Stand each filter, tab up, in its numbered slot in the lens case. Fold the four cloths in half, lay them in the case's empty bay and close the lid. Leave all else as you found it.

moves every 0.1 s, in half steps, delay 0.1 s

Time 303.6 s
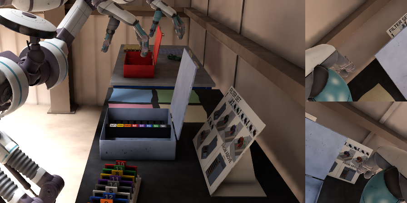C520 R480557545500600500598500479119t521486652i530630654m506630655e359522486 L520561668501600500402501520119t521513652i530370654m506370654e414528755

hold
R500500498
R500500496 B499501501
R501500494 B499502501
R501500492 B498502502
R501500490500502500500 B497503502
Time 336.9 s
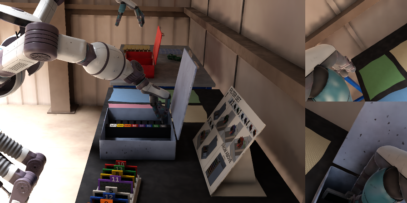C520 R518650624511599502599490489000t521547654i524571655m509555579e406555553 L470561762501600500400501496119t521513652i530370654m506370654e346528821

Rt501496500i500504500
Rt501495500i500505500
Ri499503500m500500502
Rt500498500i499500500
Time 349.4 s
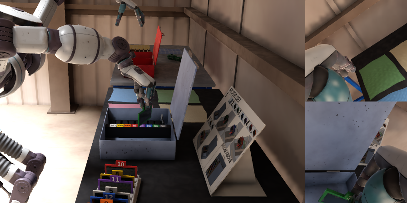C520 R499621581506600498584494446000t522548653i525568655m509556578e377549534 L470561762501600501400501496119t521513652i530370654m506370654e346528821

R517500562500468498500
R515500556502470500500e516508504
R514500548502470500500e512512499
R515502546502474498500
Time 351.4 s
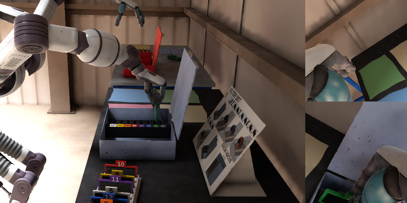C520 R511636623506600501599494488000t522548653i525568655m509556578e399549551 L470561762501600500400501496119t521513652i530370654m506370654e346528821

R500528500
R500522500
hold
hold
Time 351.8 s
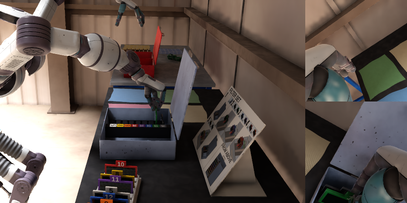C520 R511640623507600501599494488000t522548653i525568655m509556578e400550551 L470562762501600500400501496119t521513652i530370654m506370654e346528821

R498500502
hold
R500500500
hold
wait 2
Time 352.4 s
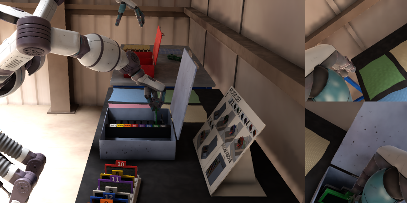C520 R511640623507600501599494488000t522548653i525568655m509556578e400550551 L470561762501600500400501496119t521513652i530370654m506370654e346528821

R500504500
R498508500500500498500
R498510500500502498500
R498510500500502498500
R500510500500502498500e503510494
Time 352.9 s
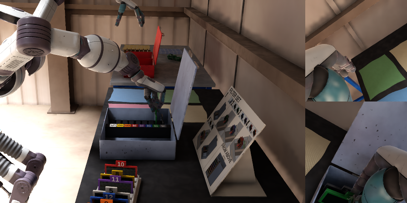C520 R511642623507600501599493488000t522548653i525568655m509556578e400550550 L470561762501600500400501496119t521513652i530370654m506370654e346528821

R498512500
R500512500
R500510500
R500510500
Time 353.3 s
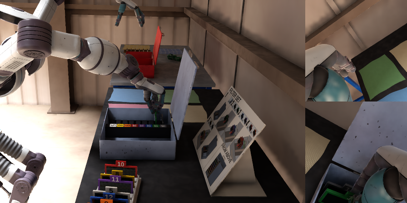C520 R511644623508600501599492487000t522548653i525568655m509556578e401552550 L470561762501600500400501496119t521513652i530370654m506370654e346528821

R500510500
R500512500
R500510500
R500510500
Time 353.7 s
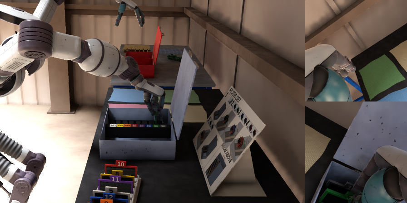C520 R511647623508600501599492487000t522548653i525568655m509556578e402553550 L470561762501600500400501496119t521513652i530370654m506370654e346528821

R500510500
R500512500
R500512500
R498512500
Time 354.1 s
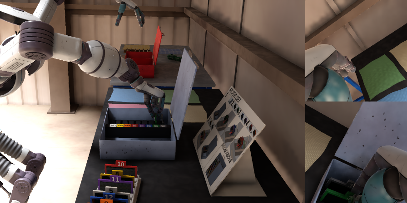C520 R511649623508600501599492487000t522548653i525568655m509556578e403554550 L470561762501600500400501496119t521513652i530370654m506370654e346528821

R498510500
R500500500
hold
hold
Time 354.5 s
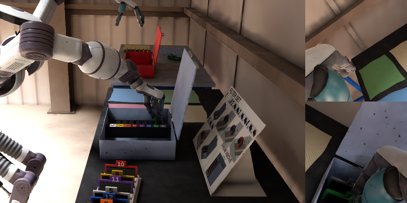C520 R510649623509600501599492487000t522548653i525568655m509556578e403554550 L469561762501600500400501496119t521513652i530370654m506370654e346528821

hold
Rt505517494
hold
Rt503513496i502487495
Rt501504499i501496499
Rt499500500i500501500
Rt500499500
hold
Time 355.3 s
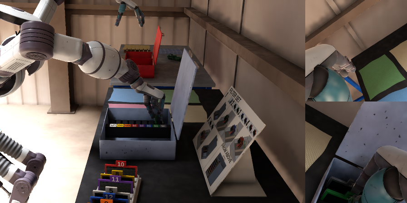C520 R511649623508600501599492487000t521546653i525570655m509556578e403554550 L470561762501600500400501496119t521513652i530370654m506370654e346528821

Rt501499500i500500499
Rt500497500i499503500
Rt500496500i499505500
hold
Rt500499500m500499506
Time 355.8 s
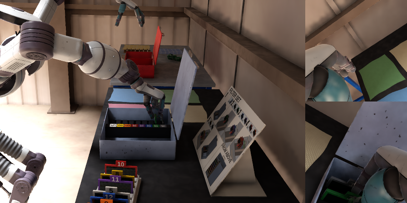C520 R511650623508600501599492487001t521542653i524573655m509556578e403554550 L470561762501600500400501496119t521513652i530370654m506370654e346528821

Rm500499505
hold
Rm500500503
hold
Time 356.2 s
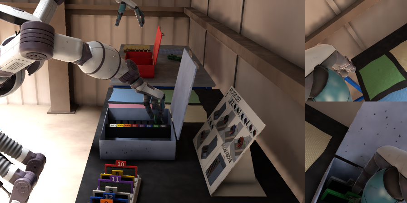C520 R511650623508600501599492487002t521542653i524575655m509554584e403554550 L470561762501600500400501496119t521513652i530370654m506370654e346528821

Rm500500503
R500498500m500500503
R498490500
R498480500m500500503
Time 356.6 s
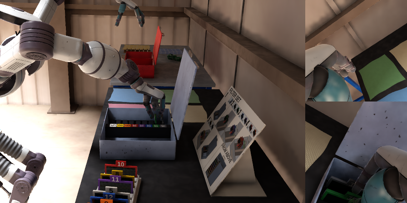C520 R511649623508600501599492487002t521542653i524575655m509554588e402554550 L470562762501600500400501496119t521513652i530370654m506370654e346528821

R498474500m500500503
R498470500m500500503
R496466500m500500503
R496460498
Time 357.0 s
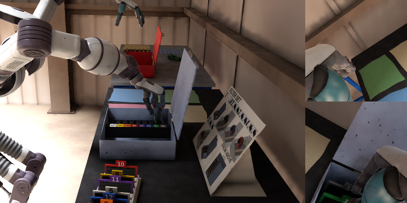C520 R510643623508600501599492487002t521542653i524575655m509554591e400551550 L470561762501600500400501496119t521513652i530370654m506370654e346528821

R495450491
R492444481500502500500e472488482
R488454464500506500500
R486472448500514500500
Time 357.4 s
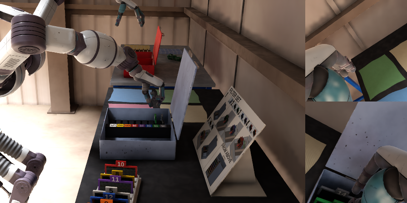C520 R508633619509600501598492485002t521542653i524575655m509554592e395548547 L470562762501600500400501496119t521513652i530370654m506370654e346528821

R486486434500520500500
R485494424500526502500
R484496417500526502500
R482498413500526502500e462514463
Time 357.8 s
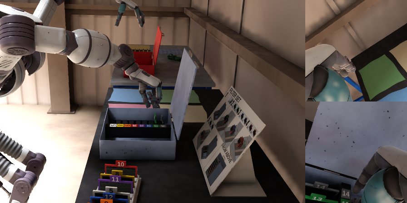C520 R505630604508600500595492469002t521542653i524575655m509554592e387549541 L470562762501600500400501496119t521513652i530370654m506370654e346528821

R481498411500526500500e462518463
R481498409500526502500e462516465
R483498409498526502500e463514469
R483498411498524502500
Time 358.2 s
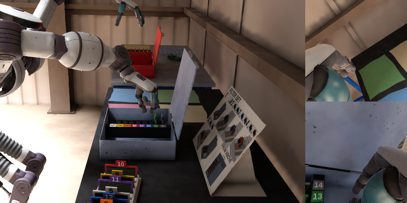C520 R500630585508600500587493452002t521542653i524575655m509554592e379553533 L470561762501600500400501496119t521513652i530370654m506370654e346528821

R483498411498524502500
R483496411500526502500
R483498411500526500500
R483498411500526500500e469522474
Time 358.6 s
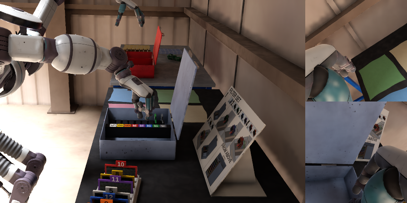C520 R496629566507600499577494437002t521542653i524575655m509554592e371556528 L470561762501600500400501496119t521513652i530370654m506370654e346528821

R483498409498526502500e475524477
R483498411498526502500
R483498411498524502500
R483498411500524502500
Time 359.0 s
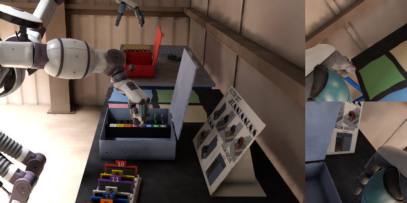C520 R492629548506600497565494424002t521542653i524575655m509554592e365561523 L470562762501600500400501496119t521513652i530370654m506370654e346528821

R483498411500526502500
R483498411500526500500
R483498409498526500500e482522486
R483496409498526502500e482522486
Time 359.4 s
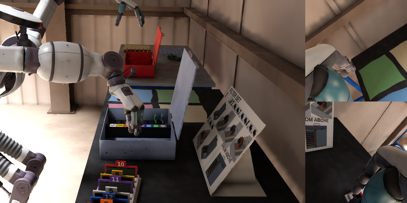C520 R488629531505600497552495414002t521542653i524575655m509554592e362564520 L470562762501600500400501496119t521513652i530370654m506370654e346528821

R481498409498524502500
R483498411500524502500
R483500411500526502500
R483496411498526502500
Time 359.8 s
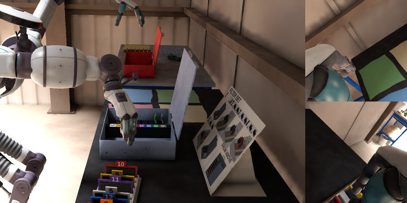C520 R483628510504600497533496406002t521542653i524575655m509554592e358568517 L470561762501600500400501496119t521513652i530370654m506370654e346528821

R483496411498526502500
R483496411498524500500e498510496
R483498409498524500500e500512496
R481500409500526502500
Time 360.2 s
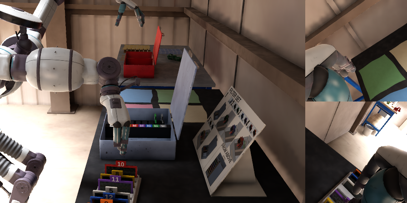C520 R479628491503600496516496401002t521542653i524575655m509554592e357570517 L470561762501600500400501496119t521513652i530370654m506370654e346528821

R482498413500526502500
R486498420498524500500
R486500432498524500500
R489502444498526502500
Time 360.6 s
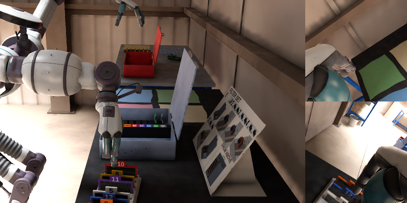C520 R476628476502600496500496400002t521542653i524575655m509554592e359570517 L470561762501600500400501496119t521513652i530370654m506370654e346528821

R491508455498520502500
R495518461498514500500
R494528469500510500500
R495534475500510500500e512514499
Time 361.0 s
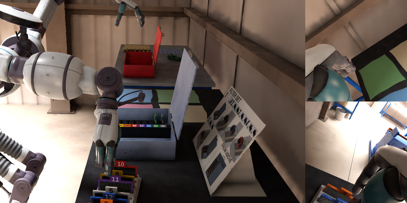C520 R473631466500600496486497401002t521542653i524575655m509554592e363569519 L470562762501600500400501496119t521513652i530370654m506370654e346528821

R498540484500510500500e512516499
R499544490498510500500
R500540496498508500500
R500532500500506500500
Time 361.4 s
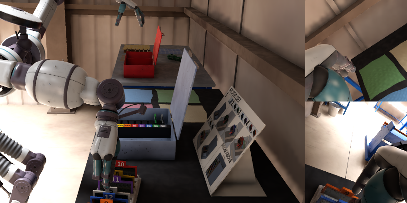C520 R473639464500600496479496402002t521542653i524575655m509554592e366572519 L470561762501600501400501496119t521513652i530370654m506370654e346527821

R500516502
hold
hold
hold
hold
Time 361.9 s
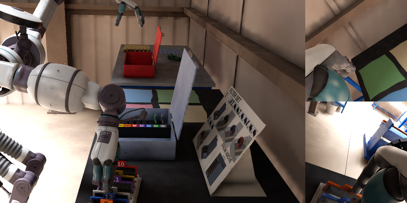C520 R473641464500600496478496403002t521542653i524575655m509554592e367572519 L470561762501600500400501496119t521513652i530370654m506370654e346527821

R500504500
R500506500
R500510500
R500510500
R500512500500500502500
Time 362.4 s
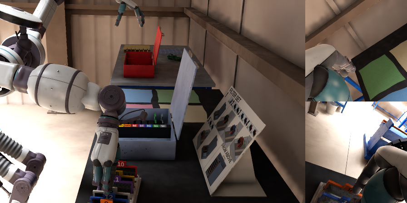C520 R473643464500600496478496403002t521542653i524575655m509554592e367572519 L470561762501600500400501496119t521513652i530370654m506370654e346527821

R500510500
R500510500
R500510500
R500510500
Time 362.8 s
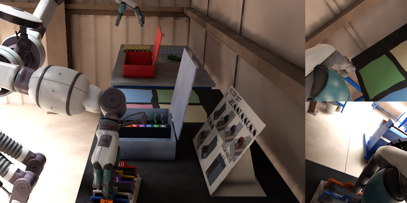C520 R473645464499600496478496403002t521542653i524575655m509554592e368573519 L470562762501600500400501496119t521513652i530370654m506370654e346527821

R500510500
R500510500
R500512500
R500508500
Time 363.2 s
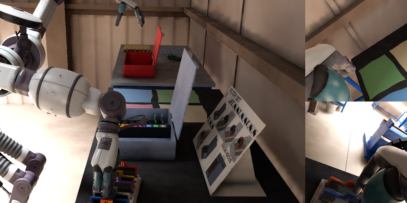C520 R473647464499600496478496403002t521542653i524575655m509554592e368573519 L470561762501600500400501496119t521513652i530370654m506370654e346527821

R500504500
hold
R500500500500502500500
hold
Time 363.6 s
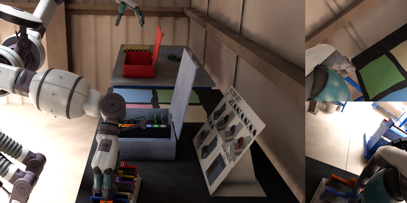C520 R473648464499600496477496403002t521542653i524575655m509554592e368573519 L470561762501600500400501496119t521513652i530370654m506370654e346527821

hold
Rt500504500i500496500
Rt500505500i501494500
Rt500505500i501494500
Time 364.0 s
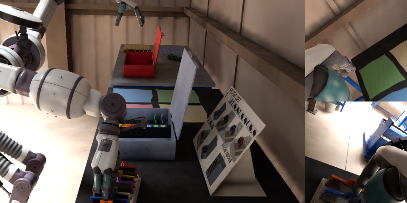C520 R473648464499600496477496403000t521545653i524571655m509554592e369573519 L470561762501600500400501496119t521513652i530370654m506370654e346527821

Rt500505500i501494500
Rt500503499i500496499
Rt501509497i502490496m500500497
Rt502516494i503484493m500499496
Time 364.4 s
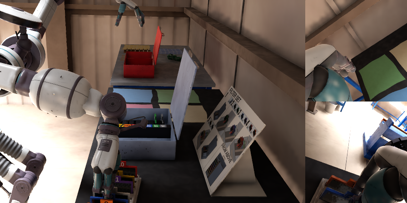C520 R473648464499600496477496403000t521546654i524569656m509554592e369573519 L470561762501600500400501496119t521513652i530370654m506370654e346527821

Rt502517494i503483493m500500496
Rt502517494i503482493m500500496
Rm500500496
Rm500500496
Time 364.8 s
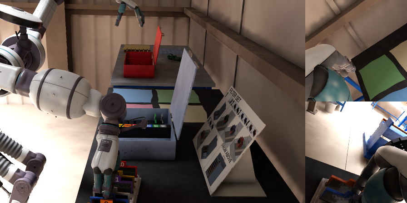C520 R473648464499600496477496403000t522548653i525568655m509554586e369573519 L470561762501600500400501496119t521513652i530370654m506370654e346527821

Rm500500496
hold
R500494500m500500496
R500486500
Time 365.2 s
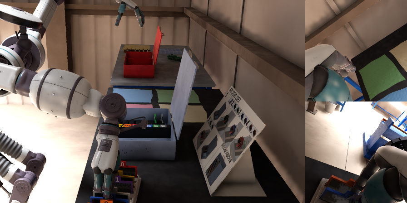C520 R473648464499600496477496403000t522548653i526568655m509554582e369573519 L470561762501600500400501496119t521513652i530370654m506370654e346527821

R500480502
R500480502m500502498
R500478500
R500478500
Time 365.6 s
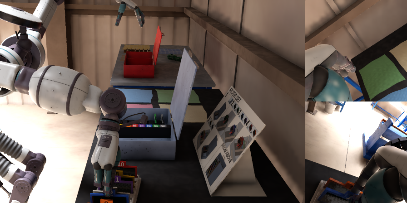C520 R473644464499600496477496403000t521548653i526568655m509556578e368572520 L470561762501600500400501496119t521513652i530370654m506370654e346527821

R500476500e496498500
R500472500e496498500
R500462498
R500448500
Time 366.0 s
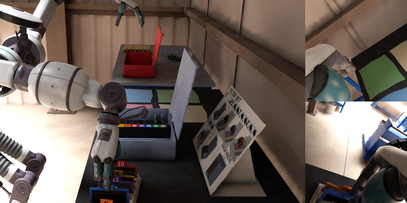C520 R473639464499600496477496403000t521548653i526568655m509556578e367571520 L470562762501600500400501496119t521513652i530370654m506370654e346528821

R500438502
R500432502498500500500
R503436510498498502500
R505446525500496502500
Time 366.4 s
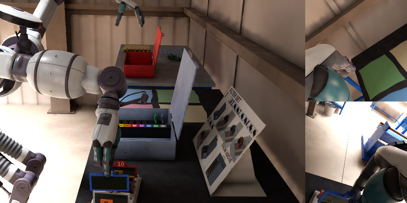C520 R473624465499600496477495403000t521548653i526568655m509556578e367566521 L470561762501600500400501496119t521513652i530370654m506370654e346527821

R507464543500488500500e484490498
R509482560500478500500e471504488
R511496574500470500500t503517494
R514500584500468500500
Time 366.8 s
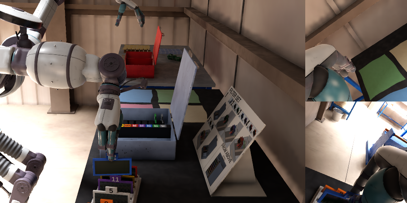C520 R475620476500600495491495401000t521548653i526568655m509556578e362565520 L470561762501600500400501496119t521513652i530370654m506370654e346528821

R515500592500468498500
R515500594502470498500
R515502592502470500500e485508492
R515502592502468500500
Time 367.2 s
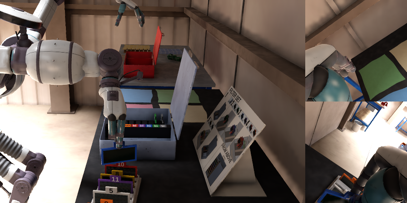C520 R479620495501600495513494401000t522548653i526568655m509556578e358565519 L470561762501600500400501496119t521513652i530370654m506370654e346527821

R515504592502468500500
R515502592502468498500
R515500592502468498500
R513500592502468500500
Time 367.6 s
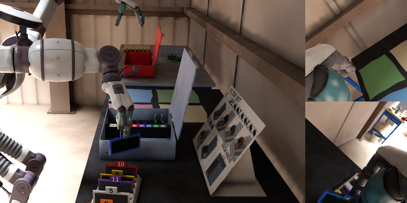C520 R482620515503600495536494407000t522548653i526568655m509556578e357565518 L470561762501600501400501496119t521513652i530370654m506370654e346527821

R513502592500468500500e504498502
R515502592500468498500
R515504592502470498500t504517494
R517502593502470500500
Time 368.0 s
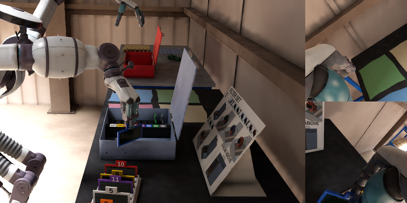C520 R486621534504600495556494417000t522548653i526568655m509556578e358563520 L470561762501600501400501496119t521513652i530370654m506370654e346528821

R515500592502468500500
R515500592502468498500e515492508
R515500592502468498500e519492510
R515504590502468500500e521488513
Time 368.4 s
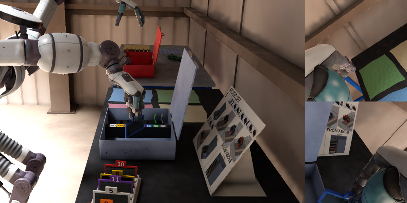C520 R489621553505600496573493432000t522548653i526568655m509556578e362559522 L470561762501600501400501496119t521513652i530370654m506370654e346527821

R515502590502468500500e522486515
R515502592502468498500
R515500592502468498500
R515500590502468498500
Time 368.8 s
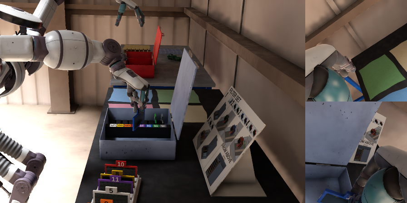C520 R492621570506600497585493448000t522548653i526568655m509556578e366557525 L470561762501600501400501496119t521513652i530370654m506370654e346527821

R514500582502468498500
R512502570502468498500
R513502562502474498500
R513502562502484500500e528490520
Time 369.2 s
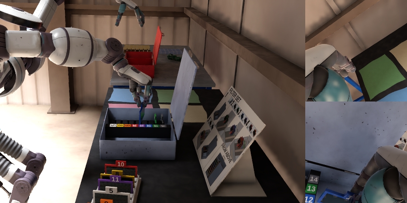C520 R496622588507600499595493470000t522548653i526568655m509556578e372552530 L470561762501600501400501496119t521513652i530370654m506370654e346527821

R512502568502490500500e535484528
R512504570500492500500e537482531
R512502570500492498500
R512504568502490500500
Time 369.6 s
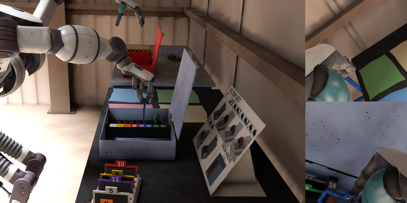C520 R498622602507600499597493477000t522548653i526568655m509556578e380548536 L470561762501600501400501496119t521513652i530370654m506370654e346528821

R512504566502490500500
R512506566500490500500
R511506562500490498500t505517494i502483493
R508510551500490498500
